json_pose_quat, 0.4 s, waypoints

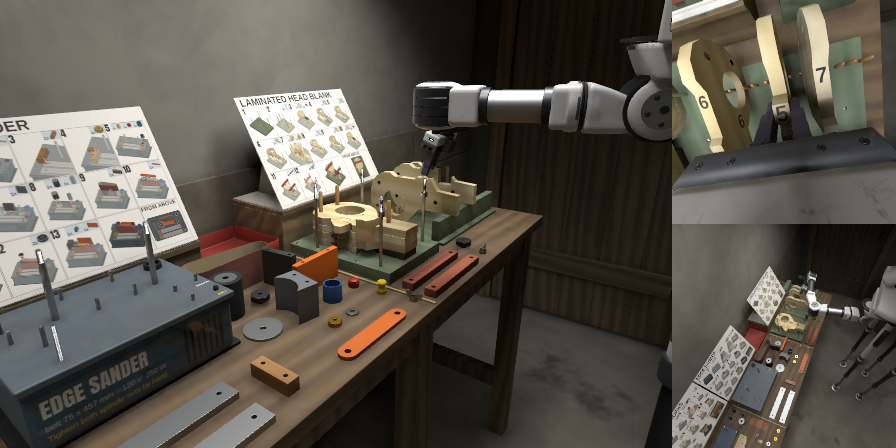R 801 -233 948, 33 2 -94, 5 -100 0, 18. Base. Camera 110 920 1248, 64 -69 -33, -74 -67 -2
{"arm": {"position": [0.801, -0.233, 0.948], "rotation": [0.004, -0.985, -0.024, -0.169], "gripper": 0.018}, "base": [0.000, 0.000, 0.000]}

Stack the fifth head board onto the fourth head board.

{"arm": {"position": [0.795, -0.195, 1.021], "rotation": [-0.071, -0.978, -0.046, -0.191], "gripper": 0.000}}
